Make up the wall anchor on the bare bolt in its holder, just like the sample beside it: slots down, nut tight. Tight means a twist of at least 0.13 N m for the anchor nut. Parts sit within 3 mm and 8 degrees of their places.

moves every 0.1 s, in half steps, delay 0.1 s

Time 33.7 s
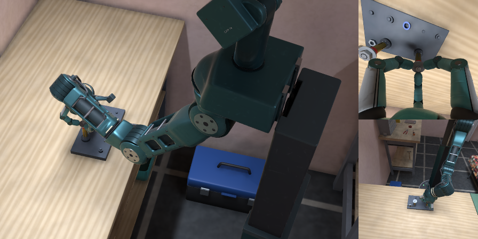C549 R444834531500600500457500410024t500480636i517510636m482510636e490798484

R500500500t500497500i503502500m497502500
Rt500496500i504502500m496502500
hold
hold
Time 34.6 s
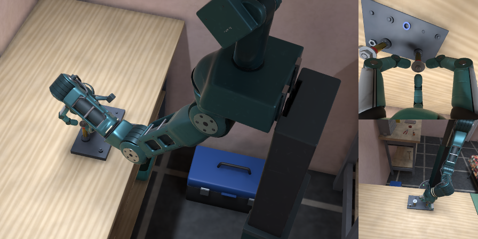C549 R444834531500600500457500410035t500474636i522513636m478513636e490798484

R502456503t500497500i502501500m497502500
R512468516500504500500t500492502i507504503m493504503
R527486534499508498500t500490508i512507511m488507511
R546496553499512498500t500486515i514508515m487508515
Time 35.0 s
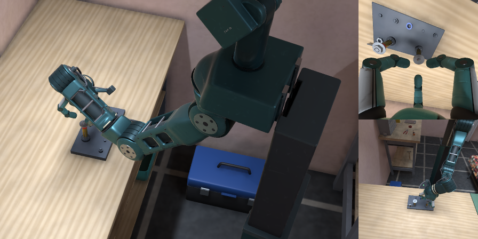C549 R445825533500600500456500410041t500471637i525514637m475514637e488796486

R556496568500514500500t500484512i512507510m488507510
R562494576500518500500t500483507i515508506m485508506
R566496581500518500500t500481502i516509502m484509502
R566504581502518499500t500481500i517510501m483510501
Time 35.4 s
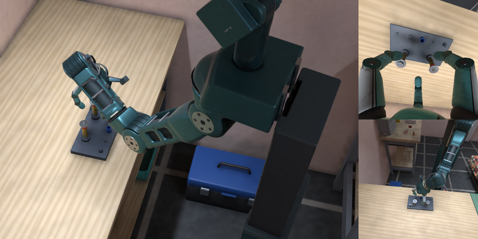C549 R455824545500600500447500415080t500451652i542524652m458524652e492795493

R564514577502518499500t500481500i516509500m484509500
R554536565502518499500t500484500i515509500m484509500
R542556551500516500500t500485500i515509499m485509499
R526562528500512500500
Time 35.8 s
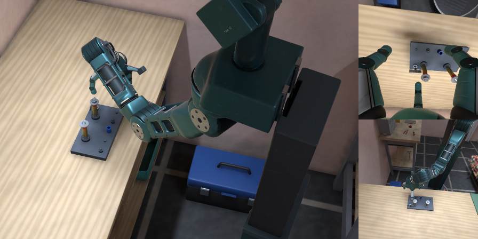C549 R468827561500600500437500423129t500427653i563536653m437536653e497794501

R511554512503510500500t500494500i505503500
R501532502503506500500t500496499m499501500
R500512500t500499500
hold
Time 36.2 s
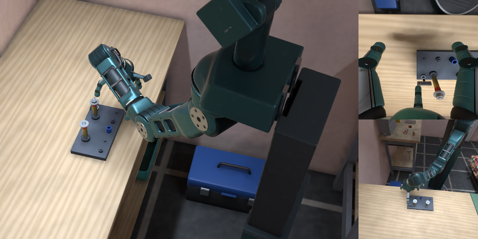C549 R472838564500600500431500427148t500416652i574542652m427542652e500795502

hold
R500520500
R500540500
R499548498
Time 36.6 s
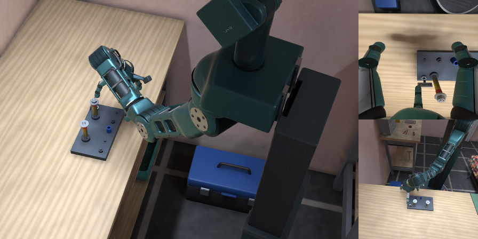C549 R472840565500600500431500427148t500416652i573542653m427542652e500795502

R500540500
R500528500
R500516500
hold
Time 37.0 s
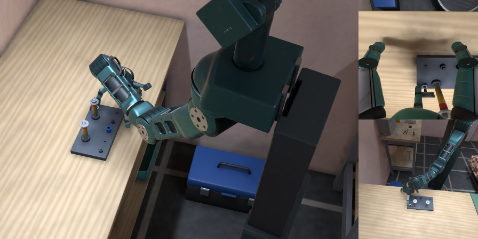C549 R472847565500600500431500427148t500416653i573542653m427542652e501796501

hold
hold
R499500491
R497502482
R495502476
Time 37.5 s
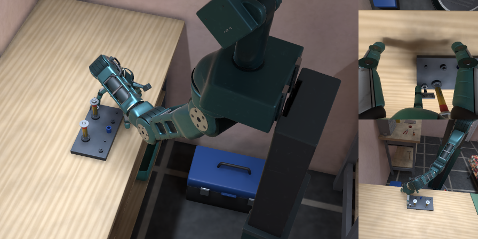C549 R471848564500600500431500427148t500416653i573542653m427542652e501796500

R495500476
R504500482
R513500491
R518498497
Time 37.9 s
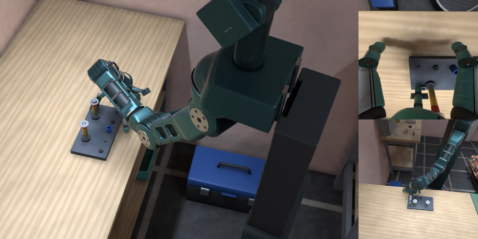C549 R471848560500600500431500427148t500416653i573542653m427542652e502799497

R519500496
R518500494
R517500490
R516500488
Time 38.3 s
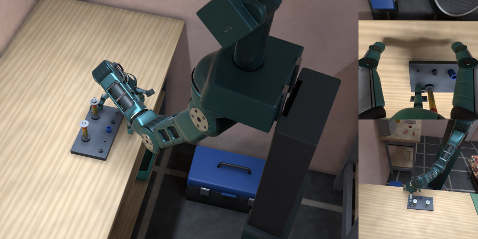C549 R475848559500600500431500427148t500416653i573542653m427542652e504801496

R513500488
R508498494
R503496498
R500484500
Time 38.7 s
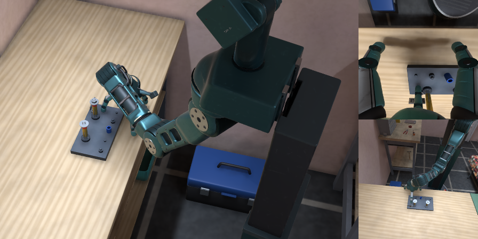C549 R477848557500600500431500427148t500416653i573542653m427542652e506803493

R497470502
R497474502
hold
hold
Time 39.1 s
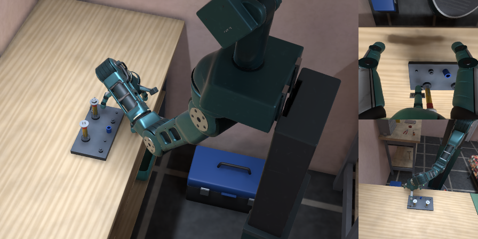C549 R477844557500600500431500427148t500416653i573542653m427542652e505802494

hold
R489488508
R478476518
R472470523
R474474522
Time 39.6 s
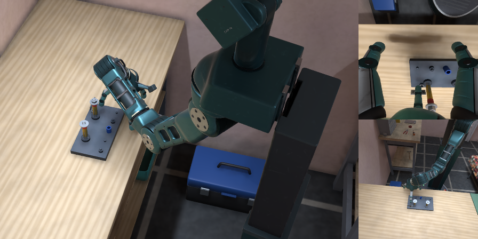C549 R475841559500600500431500427148t500416653i573542653m427542652e504800496

R482482513
hold
hold
hold
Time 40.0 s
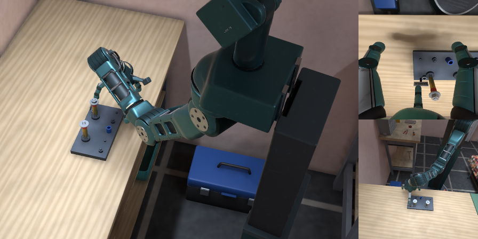C549 R471838561500600500431500427148t500416653i573542653m427542652e500796500

R504506512498480501500
R506514523498458504500
R503520528497442507500
R497522527499438508500
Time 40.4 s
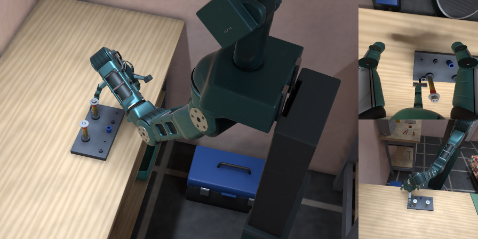C549 R472839564499600499442499419148t500416653i573542653m427542652e502797500

R491522521500444507500
R487522517501454504500
R488518511501468504500
R490512507501480502500
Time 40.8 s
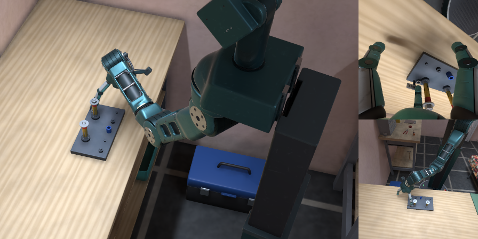C549 R470843568496600497477496403148t500416653i573542653m427542652e506799500

R497506502501490502500
hold
hold
hold
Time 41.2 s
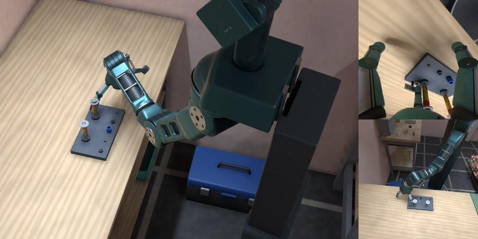C549 R469845569495600497487496401148t500416653i573542653m427542652e507799500

R497508500
R494516499
R494516499
R496510501
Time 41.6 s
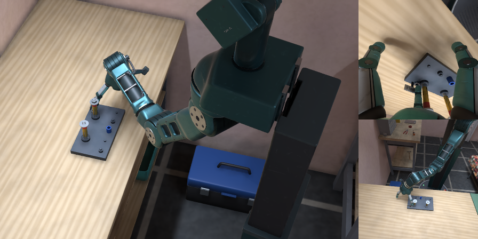C549 R469846569495600497487496401148t500416653i573542653m427542652e506799500

hold
R498502501
hold
hold
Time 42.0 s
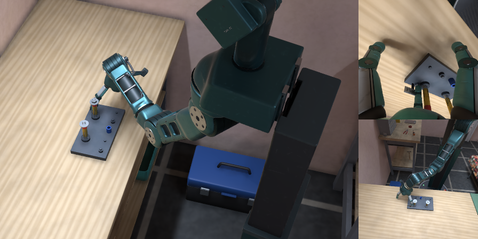C549 R468848569495600497487496401148t500416653i573542653m427542652e506799500

R503500500
R507500503m500500501
R509500506
R509500506
Rm502499501
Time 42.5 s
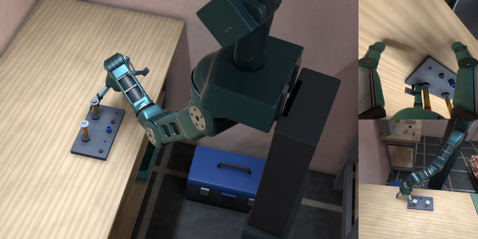C549 R469848570495600497487496401148t500416653i573542653m426543652e507799500

hold
hold
Rm502499500
R500498500
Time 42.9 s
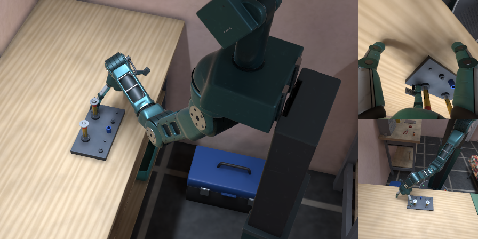C549 R470848570495600497487496401148t500416653i573542653m426543653e507799500

R501494502m502499500
R509492499500504500500
R520494493500512500500m499500500
R529498489500518500500
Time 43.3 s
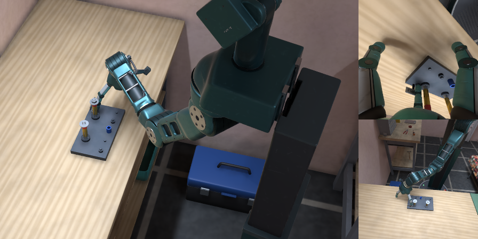C549 R471847570495600497485496401148t500416653i573542653m428541653e507799500

R533502491501520502500
R530504493501516502500
hold
hold
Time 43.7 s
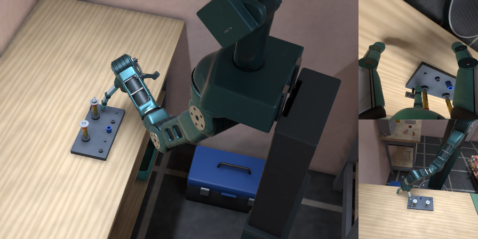C549 R476847568493600498474497404148t500416653i573542653m427542653e510802497

R499502498
hold
Rt500498499i501501499m499501499
Rt500492496i507504496m493504496
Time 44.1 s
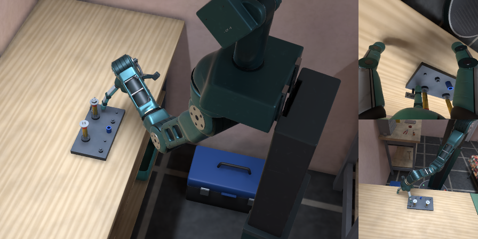C549 R477847568493600499473497404148t500416653i573542653m427542652e511802497

Rt500484490i514508491m485508491
Rt500479486i518510487m482511487
Rt500484487i515509488m485509488
hold
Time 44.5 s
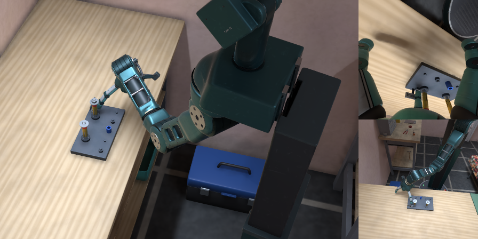C549 R477847568493600498473497404148t500396640i588551643m411551642e510802497

Rt500498497
hold
hold
R496510501
R492520499
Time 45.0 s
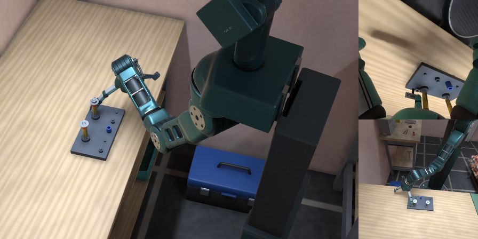C549 R477847568493600499473497404148t500392635i594554637m406554638e510802497

R489522498
R492518499
R496512501
R498508501
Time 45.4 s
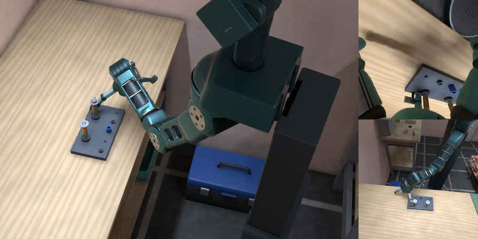C549 R475851568494600498473497404148t500392635i594554637m406554638e510802497

R500504500
R500504500
R504502502
R506502505
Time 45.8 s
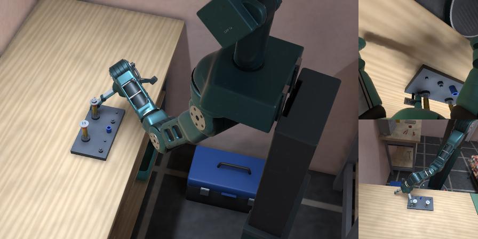C549 R475852568493600498473497404148t500392635i594554637m406554638e510802497

R509502506m499501499
R509502506
R507500503
hold
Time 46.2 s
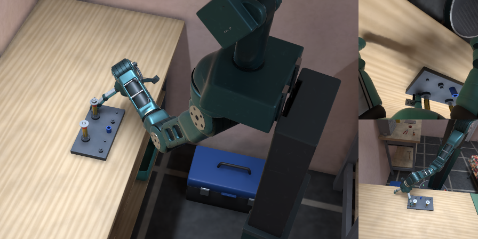C549 R476852569493600498473497404148t500392635i594554637m405555637e511802497

hold
hold
R500494500500500497500
R503488500
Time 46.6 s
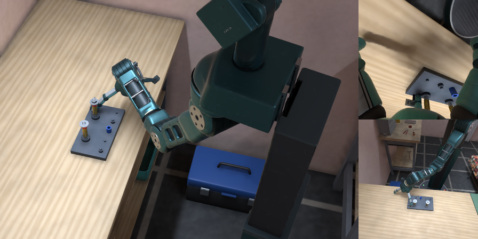C549 R477852569493600498473497404148t500392635i594554637m405555637e511802497

R511490505
R519498506
R518508504
R508514501
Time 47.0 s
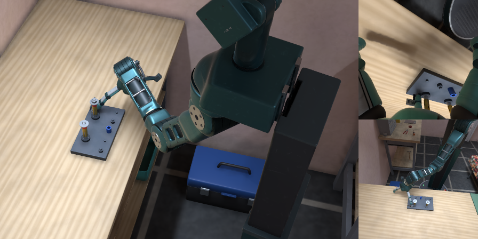C549 R479851570494600499473497404148t500392635i594554637m405555637e511802498

R500514500
R497508500
R492502499
R488500497
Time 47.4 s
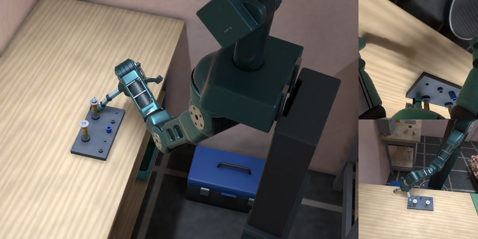C549 R479853570494600498473497404148t500392635i594554637m405555637e512803497

R484500495
R485500493
R485500493
R486500495
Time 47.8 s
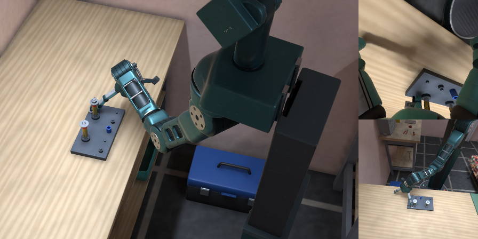C549 R476853569494600499473497404148t500392635i594554637m405555637e510802497

R490500497
hold
hold
R500498500
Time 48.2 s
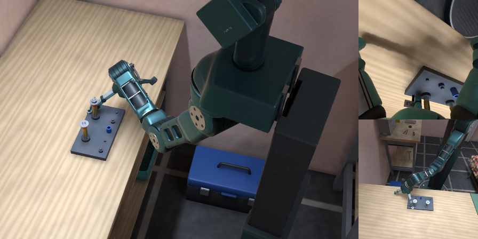C549 R475853568494600499473497404148t500392635i594554637m405555637e510802497

R504492502
R510484503
R514468502
R514456502
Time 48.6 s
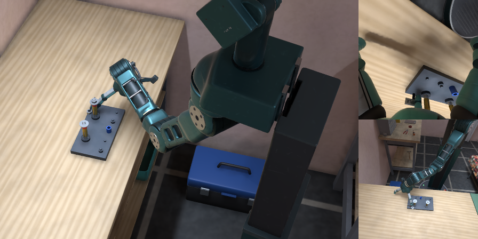C549 R476851569494600499473497404148t500392635i594554637m405555637e510802497

R508466501
R503484500
hold
hold
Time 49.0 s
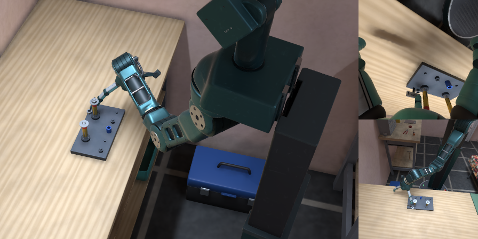C549 R478846569494600499473497404148t500392635i594554637m405555637e510802498

Rm500500501
Rt500503503i497498503m503498503
Rt500511509i491495508m510494508
Rt500519514i483490512m517490512
Rt500520513i482490512m518490512
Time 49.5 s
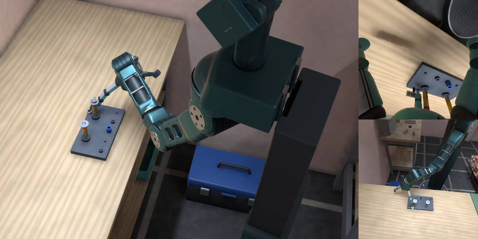C549 R477846569494600499473497404148t500399642i589551642m411551642e510802498

Rt500514508
Rt500506503m507496504
hold
hold
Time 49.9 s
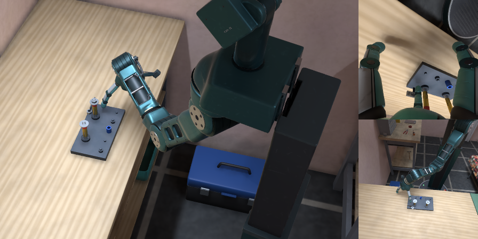C549 R477846569494600499473497404148t500416652i574543652m426543652e510802498

R500474500499500496500
R498444501499500491500
R496414501500500490500
R495406496500500490500
